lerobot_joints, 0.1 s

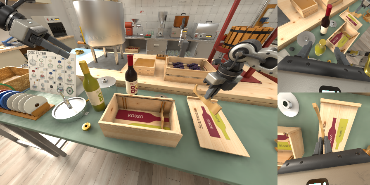R joints 89 64 -80 100 -92 95 27, 461 -327 161, 10 1 -100, 14 -99 1, 7. L joints 75 52 -27 81 -80 102 -33, 506 290 347, 31 -64 -71, -90 -44 0, 74. Torso joints 407. Base. Camera 126 1 451, 78 1 -63, 1 -100 0
{"right_j1.pos": 89.2, "right_j2.pos": 63.6, "right_j3.pos": -79.9, "right_j4.pos": 99.6, "right_j5.pos": -91.6, "right_j6.pos": 94.6, "right_j7.pos": 27.4, "right_grip.pos": 6, "left_j1.pos": 75.4, "left_j2.pos": 51.6, "left_j3.pos": -27.3, "left_j4.pos": 80.6, "left_j5.pos": -80.1, "left_j6.pos": 102.3, "left_j7.pos": -32.6, "left_grip.pos": 67, "t1.pos": 406.8, "forward.pos": 0.0, "left.pos": 0.0, "turn_left.pos": 0.0}

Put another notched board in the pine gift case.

{"right_j1.pos": 91.5, "right_j2.pos": 57.4, "right_j3.pos": -79.5, "right_j4.pos": 103.8, "right_j5.pos": -89.9, "right_j6.pos": 96.8, "right_j7.pos": 40.3, "right_grip.pos": 0, "left_j1.pos": 76.9, "left_j2.pos": 51.9, "left_j3.pos": -31.3, "left_j4.pos": 73.2, "left_j5.pos": -76.3, "left_j6.pos": 104.7, "left_j7.pos": -44.2, "left_grip.pos": 67, "t1.pos": 406.2, "forward.pos": 0.0, "left.pos": -0.1, "turn_left.pos": 0.0}
